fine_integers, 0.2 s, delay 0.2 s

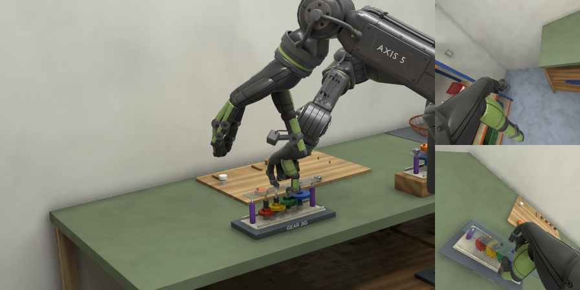R 454 -148 929, 1 1 -100, 77 -63 0, 22, tips 17 21 106, 17 71 107, 7 45 63, -10 43 56, -22 42 51. L 312 475 1224, 0 0 -100, -100 0 0, 96, tips 15 12 123, 21 -106 124, 4 -106 125, -13 -107 122, -28 -104 102. Base. Camera 6 1472 1517, 34 -90 -26, -94 -34 -6
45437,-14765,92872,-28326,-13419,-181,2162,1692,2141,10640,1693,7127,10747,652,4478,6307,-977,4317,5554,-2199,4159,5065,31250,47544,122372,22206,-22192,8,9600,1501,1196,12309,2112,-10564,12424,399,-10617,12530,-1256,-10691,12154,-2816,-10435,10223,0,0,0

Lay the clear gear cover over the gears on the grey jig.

45469,-14745,92168,-28324,-13415,-182,639,1736,2670,10512,1792,6470,10521,652,4480,6299,-987,4341,5540,-2165,4160,5063,31255,47549,122374,22219,-22202,9,9600,1500,1196,12309,2112,-10563,12425,399,-10617,12531,-1257,-10692,12153,-2817,-10435,10224,1,-10,-3
